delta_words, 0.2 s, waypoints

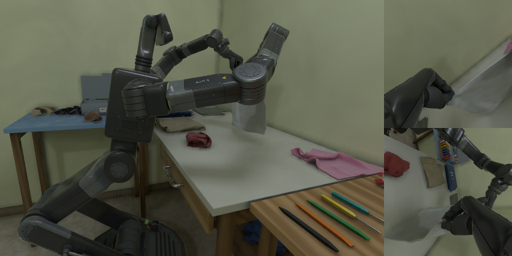R 280 44 993, 34 85 41, -78 0 63, 0, tips 16 39 126, 22 54 127, 6 52 127, -13 50 123, -27 49 109. L 240 25 1197, 15 99 5, -95 16 -27, 0, tips 14 -45 123, 21 -49 125, 4 -47 124, -13 -47 122, -28 -49 110. Base. Camera 1139, 1 26 96, 100 -4 0

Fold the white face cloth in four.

R left 2 up 6 tipnear 2 ccw 2 tipleft 1t503538481i497479490m498487493r501498499l499501500 L left 4 down 10 away 4 tipaway 0t506472485i497518491m501507496r500500500l500500500 B500500500
